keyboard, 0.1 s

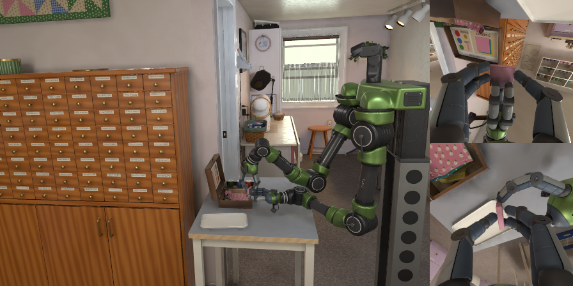R 150 648 1696, 0 100 0, 87 0 -49, 13, tips 0 -15 145, 12 14 147, -12 15 147. L 162 675 1694, -87 0 50, -50 0 -87, 39, tips 0 30 145, 12 -27 147, -12 -26 146. Base. Camera 1595, -1 23 97, 100 4 0

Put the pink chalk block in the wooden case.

R> x9 thumb 0 1 0 index 0 -3 0 middle 0 -1 0 L> x15
